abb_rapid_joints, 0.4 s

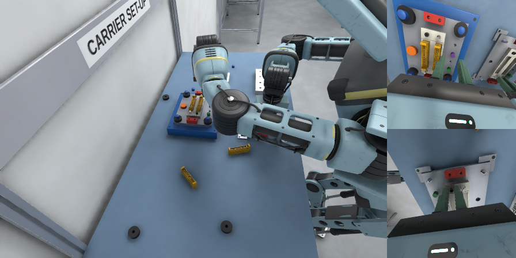R joints 110 3 -84 107 -97 98 165, 361 65 47, 0 0 -100, 89 46 0, 16. L joints 120 15 -81 67 88 -100 -15, 610 94 120, 0 0 -100, -91 -40 0, 30. Torso joints 382. Base. Camera 195 707 670, 46 -53 -71, -81 -58 -9
T_ROB_R: MoveAbsJ [110.1,3.0,-83.7,106.8,-96.9,97.9,165.1], vmax, fine, tool0;
T_ROB_R: g_MoveTo 15.7;
T_ROB_L: MoveAbsJ [120.5,15.4,-80.6,67.0,87.6,-99.6,-14.7], vmax, fine, tool0;
T_ROB_L: g_MoveTo 29.7;
Set_torso [382.4];
Set_base [0.0,0.0,0.0];

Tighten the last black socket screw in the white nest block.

T_ROB_R: MoveAbsJ [113.8,3.5,-87.2,106.8,-94.1,93.6,132.7], vmax, fine, tool0;
